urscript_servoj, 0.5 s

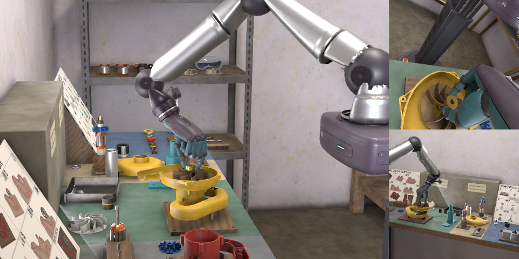R joints 48 62 29 76 -19 85 -162, 431 -226 132, 0 1 -100, -83 55 0, 11, tips 18 28 124, 17 62 126, 7 45 62, -10 43 56, -22 42 51. Torso joints 834. Base. Camera 684 1330 604, -16 -96 -23, -99 16 1
servoj([0.8324, 1.0805, 0.5012, 1.3304, -0.3394, 1.4859, -2.8358])
rq_move(226)
set_thumb([0.018, 0.028, 0.124])
set_index([0.017, 0.062, 0.126])
set_middle([0.007, 0.045, 0.062])
set_ring([-0.010, 0.043, 0.056])
set_little([-0.022, 0.042, 0.051])
set_torso([0.834])
set_base([0.000, 0.000, 0.0000])

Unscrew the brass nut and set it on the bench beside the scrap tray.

servoj([0.8324, 1.0799, 0.5018, 1.3303, -0.3382, 1.4856, -2.8347])
rq_move(191)
set_thumb([0.015, 0.020, 0.124])
set_index([0.016, 0.074, 0.125])
set_middle([0.007, 0.043, 0.069])
set_ring([-0.010, 0.041, 0.062])
set_little([-0.021, 0.040, 0.056])
set_base([0.000, 0.000, 0.0001])
